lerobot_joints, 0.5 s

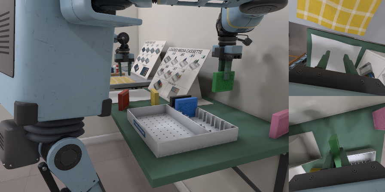R joints 97 47 -96 89 -91 81 -115, 510 -293 167, 1 1 -100, -39 -92 -2, 19. L joints 80 50 -80 90 -102 85 -75, 490 312 113, 0 -1 -100, 91 -42 0, 44. Torso joints 509. Base. Camera -276 -643 308, 67 69 -27, 71 -70 -1
{"right_j1.pos": 97.5, "right_j2.pos": 47.2, "right_j3.pos": -96.1, "right_j4.pos": 88.7, "right_j5.pos": -91.3, "right_j6.pos": 81.1, "right_j7.pos": -115.2, "right_grip.pos": 17, "left_j1.pos": 80.1, "left_j2.pos": 49.9, "left_j3.pos": -80.2, "left_j4.pos": 90.5, "left_j5.pos": -102.3, "left_j6.pos": 84.5, "left_j7.pos": -74.6, "left_grip.pos": 40, "t1.pos": 508.6, "forward.pos": 0.0, "left.pos": 0.0, "turn_left.pos": 0.0}

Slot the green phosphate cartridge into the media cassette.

{"right_j1.pos": 97.1, "right_j2.pos": 58.1, "right_j3.pos": -97.7, "right_j4.pos": 119.9, "right_j5.pos": -95.7, "right_j6.pos": 81.8, "right_j7.pos": -94.2, "right_grip.pos": 0, "left_j1.pos": 80.0, "left_j2.pos": 49.8, "left_j3.pos": -80.3, "left_j4.pos": 90.3, "left_j5.pos": -102.3, "left_j6.pos": 84.5, "left_j7.pos": -74.7, "left_grip.pos": 40, "t1.pos": 509.2, "forward.pos": 0.0, "left.pos": 0.0, "turn_left.pos": 0.0}
